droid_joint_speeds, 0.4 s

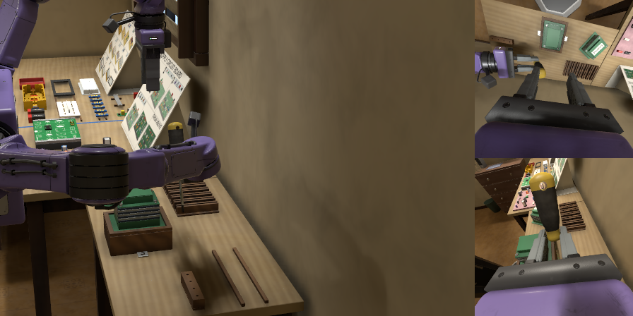R joints 110 56 62 112 -2 -42 107, 473 -44 981, 1 92 -39, 100 -1 1, 26. L joints 157 9 52 85 10 -106 82, 424 22 1156, 0 0 -100, 2 100 0, 54. Torso joints 677. Base. Camera 119 -1618 1591, 28 90 -35, 96 -29 2

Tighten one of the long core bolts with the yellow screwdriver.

[-0.50, 0.21, 0.43, 0.33, 0.53, 0.18, -0.68, 1.00, -0.07, -0.15, 0.03, -0.03, -0.05, 0.16, 0.00, 0.42, 0.000, 0.000, 0.000, 0.000]
